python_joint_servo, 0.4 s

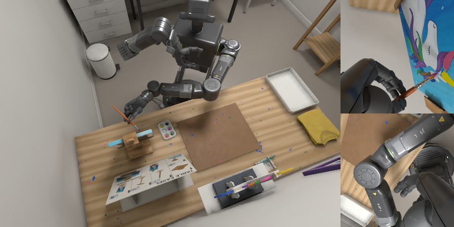R joints 117 15 -50 87 -55 99 -30, 337 72 460, -45 84 -30, 27 -19 -94, 72, tips 15 3 124, 24 90 126, 6 90 125, -10 41 66, -21 40 59. L joints 101 -3 -93 73 2 -57 -48, 689 -141 312, 88 11 47, -41 67 62, 4, tips 15 -36 124, 23 -56 125, 6 -56 125, -10 -43 56, -22 -42 51. Torso joints 198. Base. Camera 955 176 1145, -40 -16 -90, -35 94 -1
right.servo_j([2.034, 0.258, -0.881, 1.510, -0.966, 1.729, -0.532])
right.gripper.move(0.072)
right.move_thumb(0.015, 0.003, 0.124)
right.move_index(0.024, 0.090, 0.126)
right.move_middle(0.006, 0.090, 0.125)
right.move_ring(-0.010, 0.041, 0.066)
right.move_little(-0.021, 0.040, 0.059)
left.servo_j([1.766, -0.051, -1.628, 1.278, 0.038, -1.003, -0.837])
left.gripper.move(0.004)
left.move_thumb(0.015, -0.036, 0.124)
left.move_index(0.023, -0.056, 0.125)
left.move_middle(0.006, -0.056, 0.125)
left.move_ring(-0.010, -0.043, 0.056)
left.move_little(-0.022, -0.042, 0.051)
torso.move(0.198)
base.move(0.000, 0.000, 0.000)

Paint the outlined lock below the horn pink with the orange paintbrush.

right.gripper.move(0.073)
right.move_thumb(0.015, 0.002, 0.124)
right.move_middle(0.006, 0.091, 0.125)
left.servo_j([1.743, -0.034, -1.640, 1.295, 0.009, -0.997, -0.827])
left.gripper.move(0.000)
left.move_thumb(0.016, -0.046, 0.121)
left.move_index(0.023, -0.051, 0.124)
left.move_middle(0.005, -0.052, 0.123)
left.move_little(-0.022, -0.042, 0.050)
